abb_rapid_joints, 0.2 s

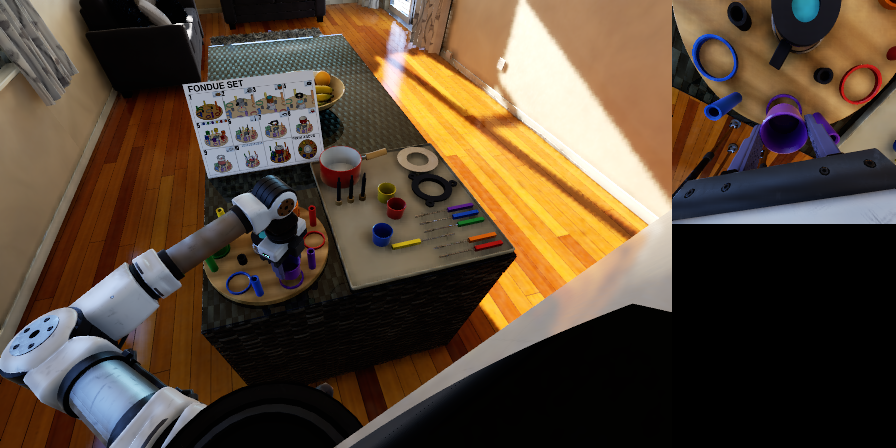R joints -41 75 94 117 106 93 -106, 647 -142 818, 1 0 -100, 49 -87 0, 56. Torso joints 647. Base. Camera 238 -39 1435, 57 -33 -76, -50 -87 0
MoveAbsJ [-40.7,74.8,94.1,116.8,105.8,93.0,-105.8], vmax, fine, tool0;
g_MoveTo 56.2;
Set_torso [646.6];
Set_base [0.0,0.0,0.0];

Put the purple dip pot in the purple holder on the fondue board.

MoveAbsJ [-40.8,74.1,95.6,116.2,107.3,91.9,-105.6], vmax, fine, tool0;
g_MoveTo 45.1;
